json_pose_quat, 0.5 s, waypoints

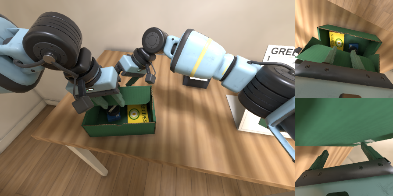R 558 113 978, -9 66 -75, -64 54 55, 103. L 441 107 1006, 17 -22 -96, 2 97 -22, 45. Base. Head 1 47. Camera 197 1 1297, 68 1 -74, 1 -100 0
{"right": {"position": [0.558, 0.113, 0.978], "rotation": [0.082, -0.333, 0.874, 0.344], "gripper": 0.103}, "left": {"position": [0.441, 0.107, 1.006], "rotation": [0.084, -0.001, 0.990, -0.113], "gripper": 0.045}, "base": [0.000, 0.000, 0.000], "head": [0.010, 0.828]}

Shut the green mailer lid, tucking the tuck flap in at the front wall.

{"right": {"position": [0.552, 0.113, 0.971], "rotation": [0.080, -0.335, 0.875, 0.340]}, "left": {"position": [0.438, 0.107, 1.000], "rotation": [0.124, 0.004, 0.986, -0.113]}, "head": [0.012, 0.829]}
